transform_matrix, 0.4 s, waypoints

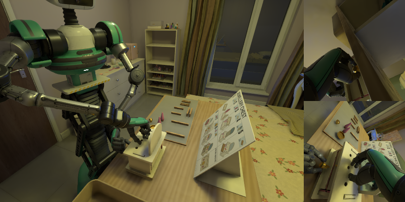R 494 -45 127, 33 9 -94, -5 100 8, 24, tips 15 28 124, 23 66 125, 6 67 125, -10 40 66, -21 39 60. L 425 -58 36, 96 27 -4, -27 96 0, 10, tips 15 -30 124, 15 -64 125, 6 -45 63, -10 -43 56, -22 -41 51. Base. Camera 840 -406 575, -55 69 -46, 78 62 -1
right matrix: -0.944 -0.045 0.327 0.494 -0.016 0.996 0.092 -0.045 -0.330 0.081 -0.940 0.127; gripper: 0.024; thumb: 0.015 0.028 0.124; index: 0.023 0.066 0.125; middle: 0.006 0.067 0.125; ring: -0.010 0.040 0.066; little: -0.021 0.039 0.060
left matrix: -0.040 -0.269 0.962 0.425 -0.012 0.963 0.268 -0.058 -0.999 -0.001 -0.041 0.036; gripper: 0.010; thumb: 0.015 -0.030 0.124; index: 0.015 -0.064 0.125; middle: 0.006 -0.045 0.063; ring: -0.010 -0.043 0.056; little: -0.022 -0.041 0.051
base: 0.000 0.000 0.000

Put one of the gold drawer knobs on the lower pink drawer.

right matrix: -0.947 -0.046 0.319 0.494 -0.016 0.995 0.098 -0.045 -0.322 0.088 -0.943 0.118; gripper: 0.026; thumb: 0.020 0.025 0.125; ring: -0.010 0.041 0.066; little: -0.021 0.040 0.059
left matrix: -0.041 -0.269 0.962 0.431 -0.012 0.963 0.269 -0.056 -0.999 0.000 -0.043 0.035; gripper: 0.000; thumb: 0.016 -0.042 0.121; index: 0.017 -0.053 0.123; little: -0.021 -0.041 0.051
